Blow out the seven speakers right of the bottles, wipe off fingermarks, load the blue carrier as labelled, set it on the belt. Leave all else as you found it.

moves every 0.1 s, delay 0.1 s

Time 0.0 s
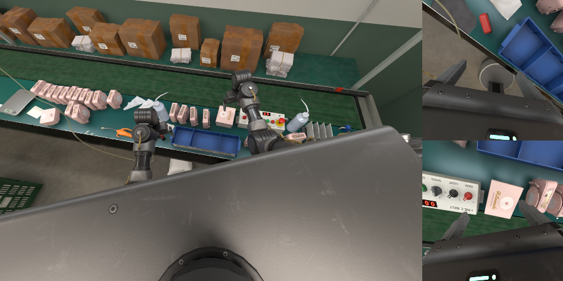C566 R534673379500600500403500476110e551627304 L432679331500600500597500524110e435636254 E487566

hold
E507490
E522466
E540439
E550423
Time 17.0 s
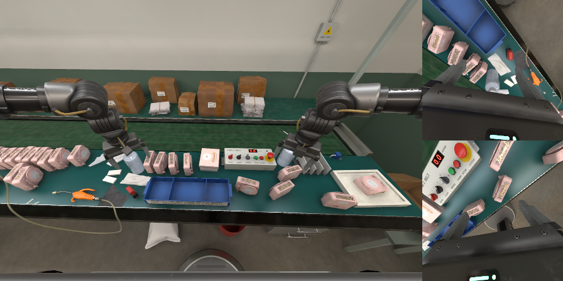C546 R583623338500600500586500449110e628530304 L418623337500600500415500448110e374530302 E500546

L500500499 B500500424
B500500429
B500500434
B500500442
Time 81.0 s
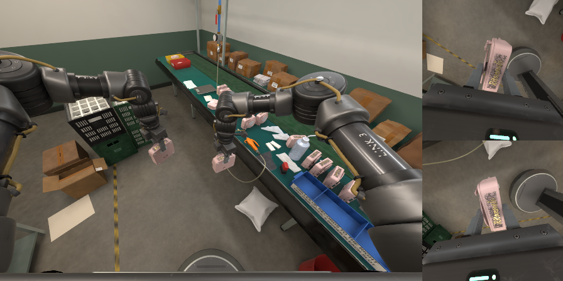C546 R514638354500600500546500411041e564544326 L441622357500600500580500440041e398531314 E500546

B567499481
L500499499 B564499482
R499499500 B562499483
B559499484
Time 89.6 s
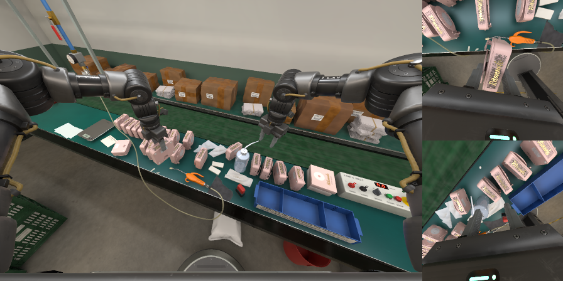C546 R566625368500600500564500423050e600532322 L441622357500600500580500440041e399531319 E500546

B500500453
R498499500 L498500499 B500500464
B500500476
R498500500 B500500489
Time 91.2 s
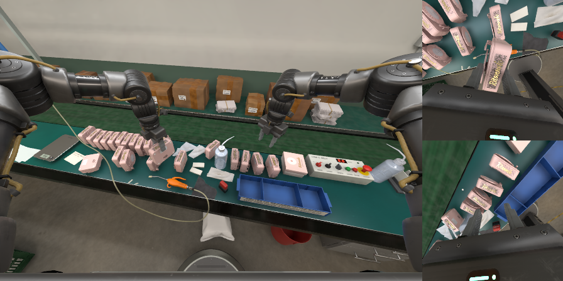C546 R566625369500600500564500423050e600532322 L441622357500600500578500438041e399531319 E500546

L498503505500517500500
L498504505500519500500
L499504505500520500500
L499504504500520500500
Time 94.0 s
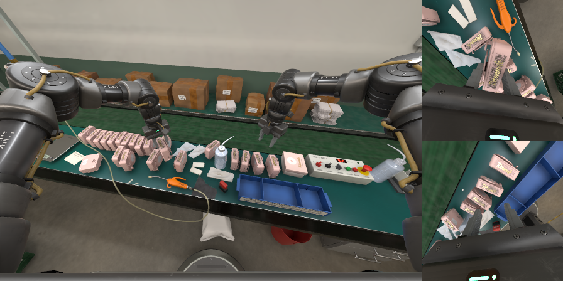C546 R566625369500600500564500423050e600532322 L437634372500600500415500448041e408538324 E500546

L499503504500520500500e503508502
L499503504501520500500e504505502
L499503504501520500500
L499502504500519500500
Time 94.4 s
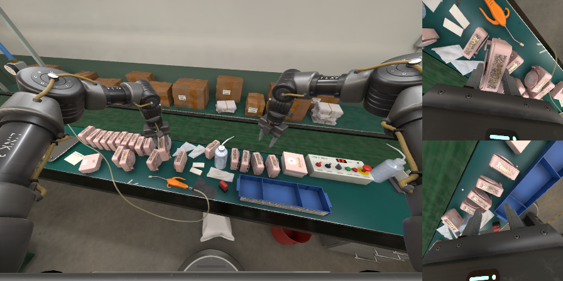C546 R566625369500600500564500423050e600532322 L436636374500600500403500474041e410540325 E500546

L499503504500519500500e504507502
L500503504500520500500
L499503503500518500500
L499502502500516500500
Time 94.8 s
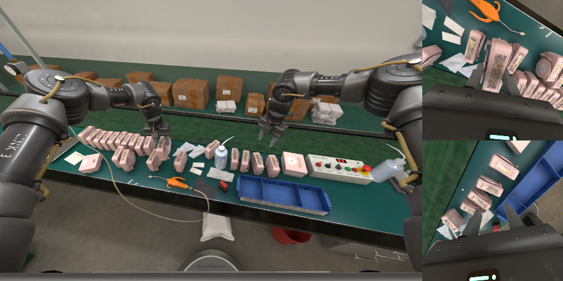C546 R566625369500600500564500423050e600532322 L436638376500600500400500502041e411542325 E500546

L499505503500510500500e501507501
L499508505501505500500e501513501
L499507503
L499502502500500500500
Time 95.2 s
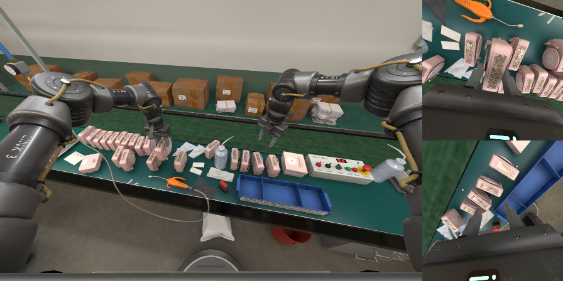C546 R566624369500600500564500423050e600532322 L435639378500600500402500518041e412544326 E500546

hold
L500499499
hold
hold
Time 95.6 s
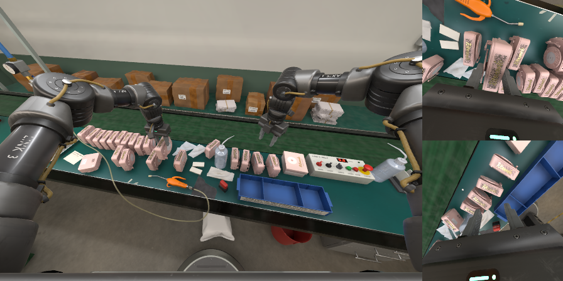C546 R566623369500600500564500423050e600531322 L435639378500600500402500518041e413544326 E500546

L500506500
L500514500
L500524499
L500531500
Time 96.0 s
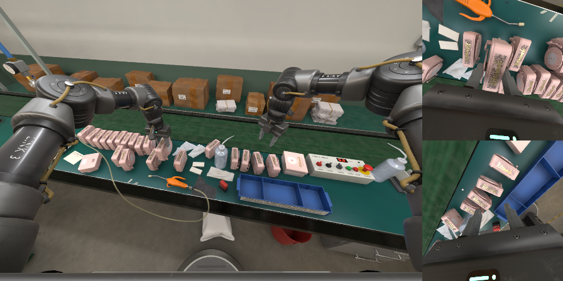C546 R566623369500600500564500423050e600532322 L435642378500600500402500518041e413546326 E500546

L500539500
L500541500e508534501
L501535500e508531500
L500525500
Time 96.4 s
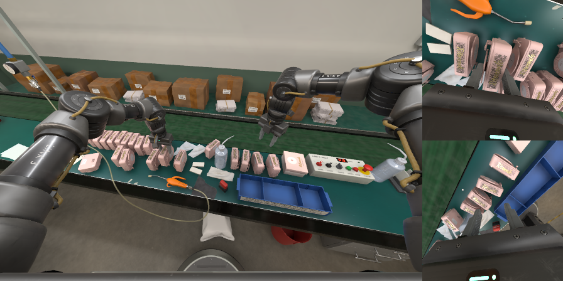C546 R566623369500600500564500423050e600531322 L435657378500600500402500518041e416557327 E500546

L500517500
L500512499
hold
L500502500500500500510
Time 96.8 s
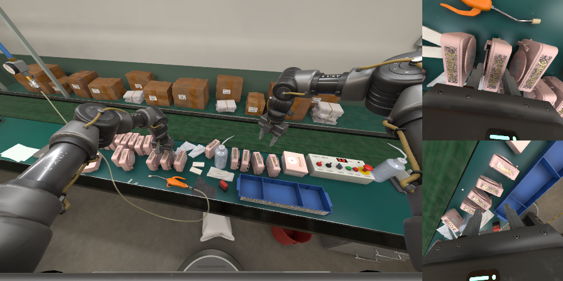C546 R566623369500600500564500423050e600532322 L435666378500600500402500518041e418564327 E500546

L500501500500500500509
hold
hold
hold
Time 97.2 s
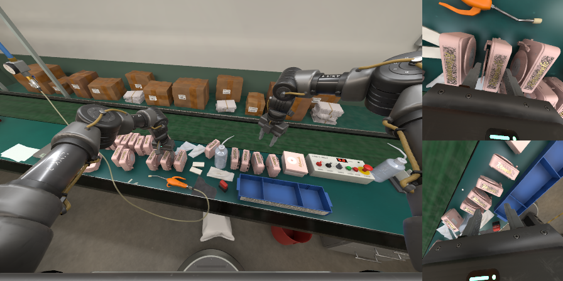C546 R566623369500600500564500423050e600532322 L435666378500600500402500518050e419565327 E500546

L500499499
hold
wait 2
L500494500
L500486499
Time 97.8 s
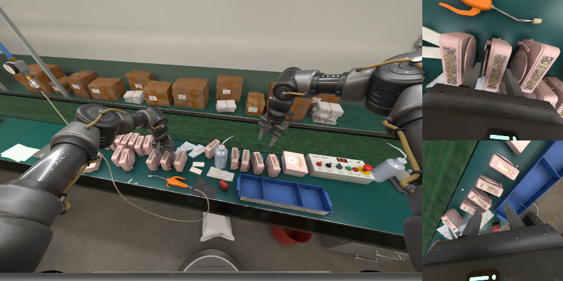C546 R566623369500600500564500423050e600532322 L435666378500600500402500518050e418565327 E500546

L501477496500499500500
L503473490500497500494
L505479480500492500500
L507488472500486500500
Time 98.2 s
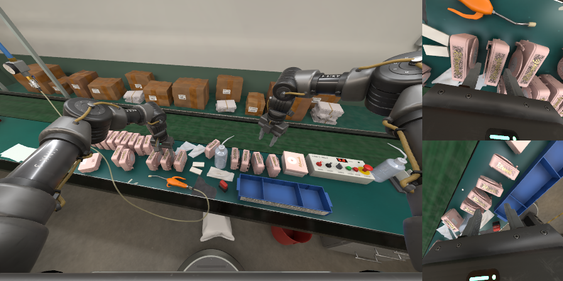C546 R566623369500600500564500423050e600532322 L436659376500600500401500516050e414559326 E500546

L508496464500482500500
L510499460499480500500
L511500458499480500500
L511500459500480500500
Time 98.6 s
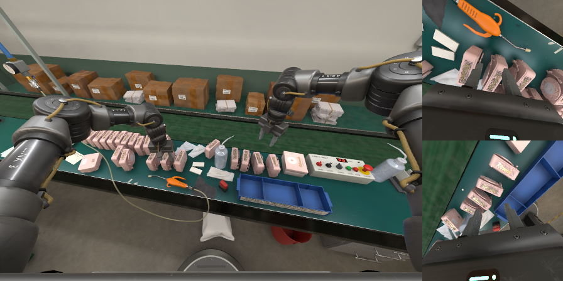C546 R566623369500600500564500423050e600532322 L439655363500600501400500493044e403556323 E500546

L511500463500480499500
L512500466499480499500
L513500471499480500500
L514500476499480500500
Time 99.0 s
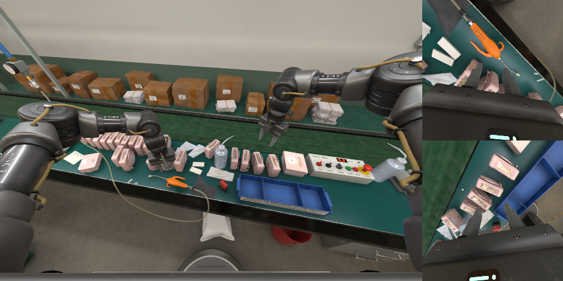C546 R566623369500600500564500423050e600532322 L444655348500600501406501466044e397559321 E500546

L515501480499481500500e505502502
L516500484500480500500
L517500489500480500500
L518500493500480500500
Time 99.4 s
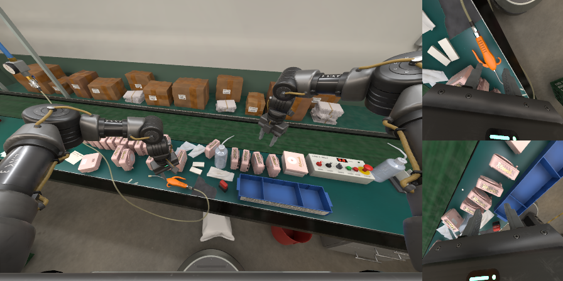C546 R566623369500600500564500423050e600531322 L450655339500600500419500441044e398560321 E500546

L518500498500481500500
L517501500499481500500e517501506
L516503501499480500500e517497506
L515505502500480500500e515498505
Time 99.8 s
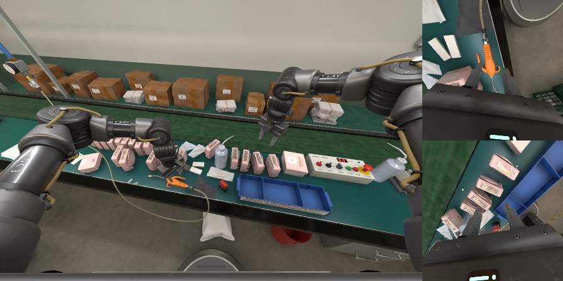C546 R566623369500600500564500423050e600531322 L457655338500600500438500421044e404562323 E500546

L514508502500482500500e515505504
L513514502500485500500
L511526501500491500500
L508535501
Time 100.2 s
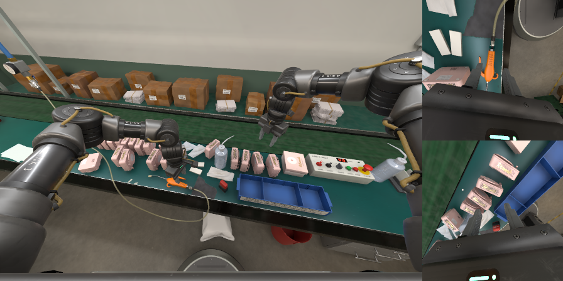C546 R566623369500600500564500423050e600532322 L463659339500600500460500408044e410564325 E500546

L504532500
L501522500
L499510500
L500503500
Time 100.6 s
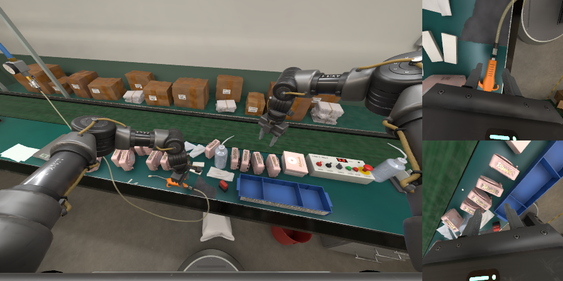C546 R566623369500600500564500423050e600532322 L465671339500600500463499407044e414572324 E500546

hold
hold
L500504500
L500509499500499500500
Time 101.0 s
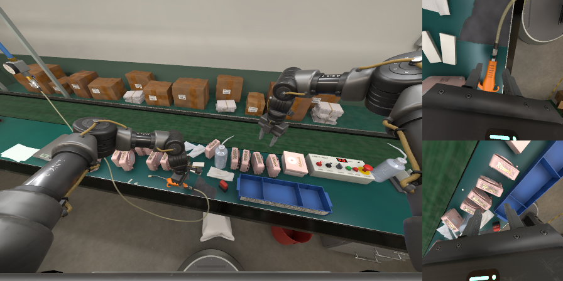C546 R566623369500600500564500423050e600532322 L465672339500600500463500407044e414573324 E500546

L500514499
L500516499500499500500
L500516500
L501516500
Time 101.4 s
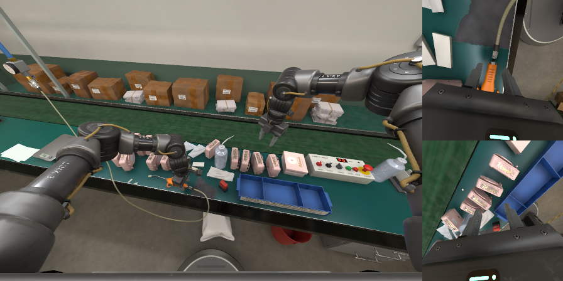C546 R566623369500600500564500423050e600532322 L465678339500600500464500407044e415577324 E500546

L500514500
L500511500
L500506500
hold
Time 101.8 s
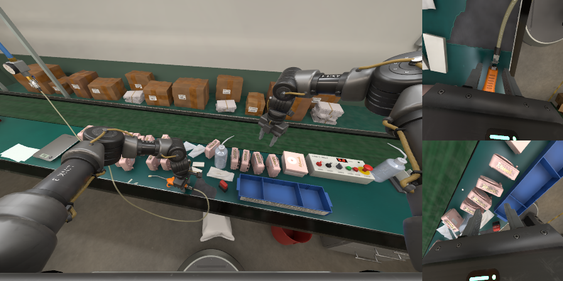C546 R566623369500600500564500423050e600532322 L465683339500600500464500407044e417580323 E500546

hold
L499499500500500500463
hold
hold
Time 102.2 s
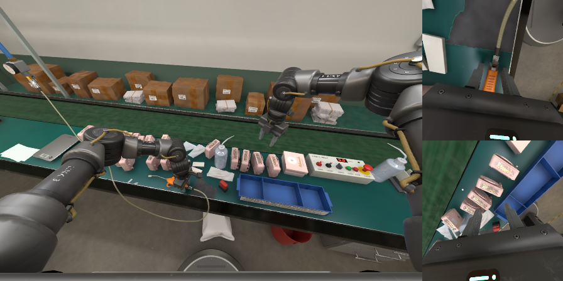C546 R566623369500600500564500423050e600532322 L465683339500600500464500407031e417581323 E500546

hold
hold
hold
L500493499
L500485499e497487503
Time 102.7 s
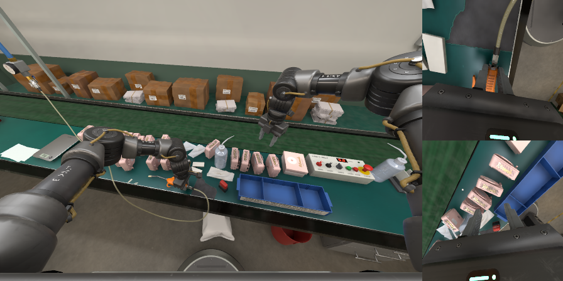C546 R566623369500600500564500423050e600532322 L465683339500600500464500407021e417581323 E500546

L500470500
L500456500
L501445500
L500441500500500500500
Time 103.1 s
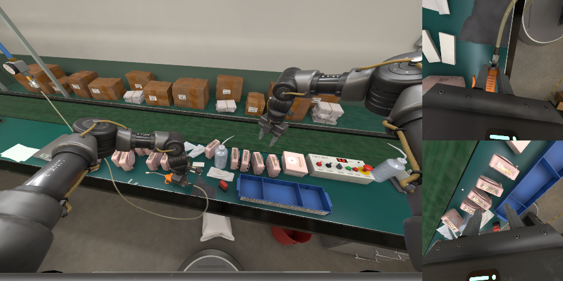C546 R566623369500600500564500423050e600532322 L465670339500600500464500407021e414573324 E500546

L500441500e495453505
L500440500e498442504
L500439500e501436501
L500438499e501441497
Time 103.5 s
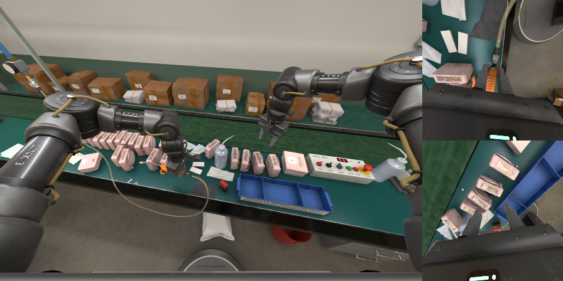C546 R566623369500600500564500423050e600532322 L465646339500600500464500407021e411555326 E500546

L500439499e501442493
R499500499500500500494 L499441499e496445489
R493499498500500502500 L493449499500500498500e486458486
R484498497500500505500 L488460499501501495500e473474484
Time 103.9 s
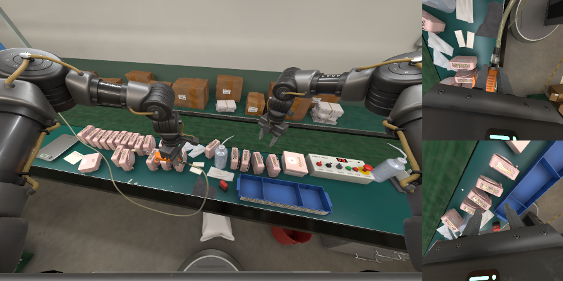C546 R566623369500600500564500423044e599531322 L465622339501600500464501407021e411531323 E500546

R470497494500501509494 L486473499502502489500e457491482
R456496491501502513500 L486484499502503483500e446504478
R446495489501502516494 L485491499503503480500
R441495488500502518500 L484494499503503480500
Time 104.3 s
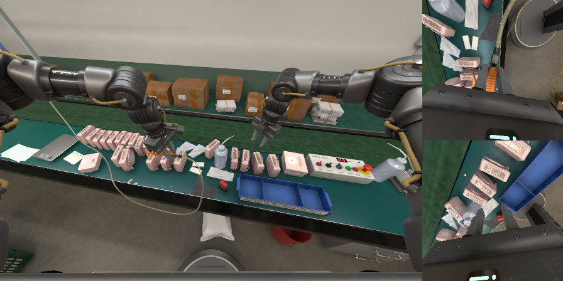C546 R552622366486599501562510422032e601533322 L459612338518598503462509408021e395526316 E500546

R439494488500501519494 L483494499503502480500
R439494488500502519500 L482495499503502481500
R439493488501502519494e499519503 L481495498503503481500
R438493487501502519500e499519503 L480495498503503480500
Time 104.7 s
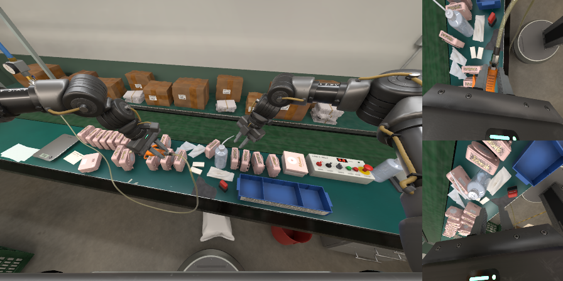C546 R528620361462592501556524421020e602539322 L452610338544590506464524410021e373534303 E500546

R438493487501502520494 L479494498503503480500
R439493487500502520500 L479495498503502480500
R439492488500502520496 L480494498503503480500
R439492488500502519500 L480494498503503480500
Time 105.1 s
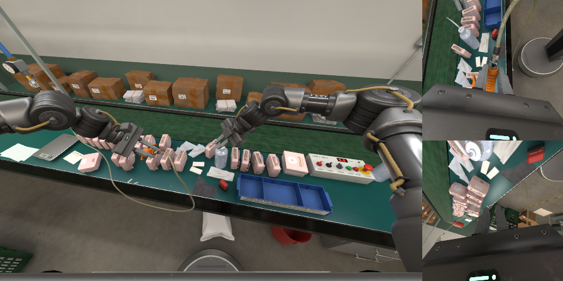C546 R503616356439579503545538419010e601548324 L444607337567573508469538413021e357544287 E500546

R439492488501502519500e483531505 L479493498503503480500
R440491488501502519500e481531504 L479494498503502481500
R441492487501502520500e479533503 L479494497503502481500
R440492487501502520540e474538502 L479494497503503480500
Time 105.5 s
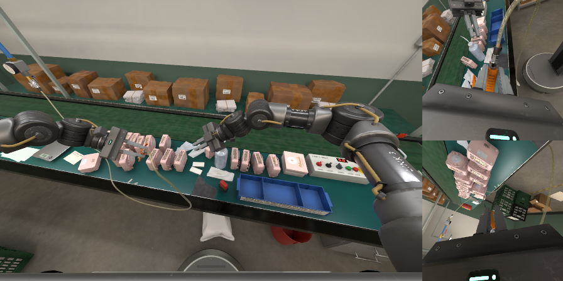C546 R479613350421561505532549419010e594561326 L436605336585552507477549416021e350552274 E500546

R441492488501502519540e471540500 L479493497503503480500
R441491489501502519540e466541498 L479493498503503480500
R441491488501502519540e462540496 L479493498503502481500
R442491488501502519540e460540493 L481494497503502483500
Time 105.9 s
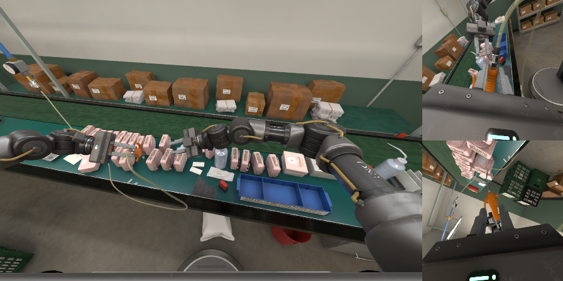C546 R455610345408538507516555418034e582575326 L427603335596526505489558419021e347557267 E500546

R446492488501502518540e459538490 L486495498502502488500
R452493489501502516530e461534488 L491496498501501492500
R465495492501501512500e470524490 L497498499
R478497495500501508500
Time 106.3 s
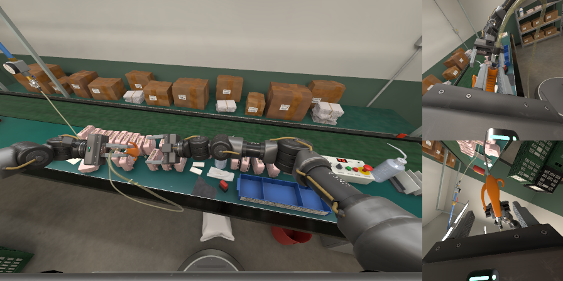C546 R434607341402516510501558418086e566590323 L422601334599511504497561421021e347561265 E500546

R490498498
R497500499
hold
hold
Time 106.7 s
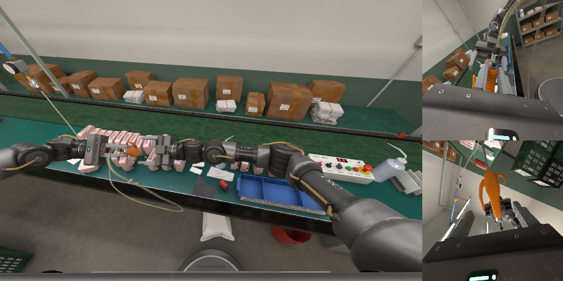C546 R430606340401511510498558418086e561594321 L422601334599511504497561421021e347562265 E500546

hold
hold
R495500500
R489500501
R479501502501500501500
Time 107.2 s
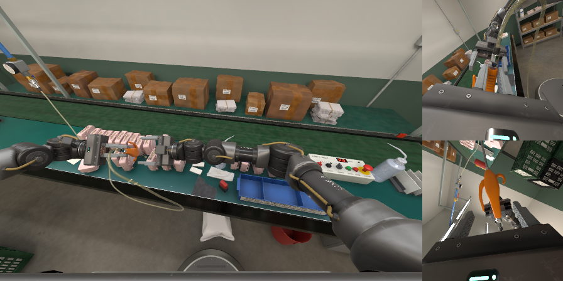C546 R429606340401511511498558418086e560594321 L422601334599511504497561421021e347562265 E500546

R472503503
R467503503
R469503503
R476502502
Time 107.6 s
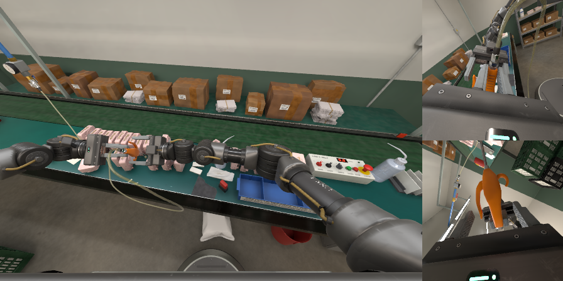C546 R419607341401510510497558419086e549594319 L422601334599511504497561421021e347562265 E500546

R485501502500500499494
R493500501
R498500500499500500496
L500500500
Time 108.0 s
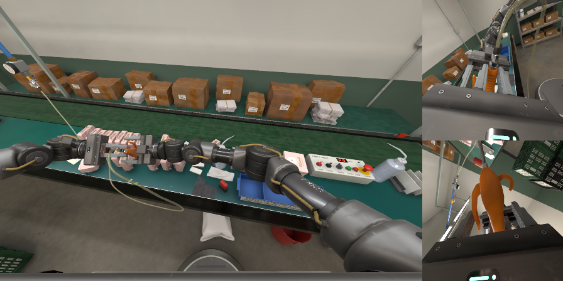C546 R411608342401511510498558419080e541593318 L422601334599511504497561421021e347562265 E500546

hold
hold
R501500500500500500494
hold
